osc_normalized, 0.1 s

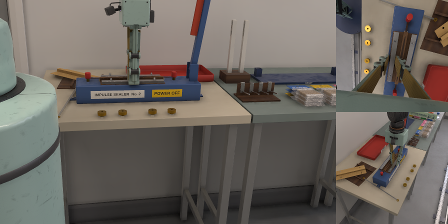R 619 -329 86, -3 0 -100, 100 1 -3, 26. Base. Camera -530 -194 408, 91 -20 -36, -20 -98 4

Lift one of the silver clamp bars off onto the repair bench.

[0.003, 0.003, 0.002, 0.000, 0.000, 0.000, 0.90, 0.000, 0.000, 0.000]
